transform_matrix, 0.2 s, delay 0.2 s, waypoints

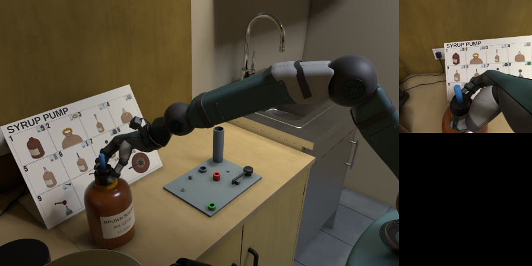R 660 416 998, 11 70 -71, 97 -24 -9, 53, tips 14 11 124, 24 78 126, 7 79 125. Camera -4 781 1500, 61 -64 -48, -72 -69 0
matrix: 0.228 0.968 0.110 0.660 0.674 -0.238 0.699 0.416 0.703 -0.085 -0.706 0.998; gripper: 0.053; thumb: 0.014 0.011 0.124; index: 0.024 0.078 0.126; middle: 0.007 0.079 0.125

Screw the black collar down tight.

matrix: -0.129 0.985 -0.114 0.661 0.948 0.156 0.276 0.420 0.289 -0.072 -0.954 0.999; gripper: 0.055; thumb: 0.015 0.011 0.124; index: 0.024 0.081 0.126; middle: 0.007 0.082 0.125
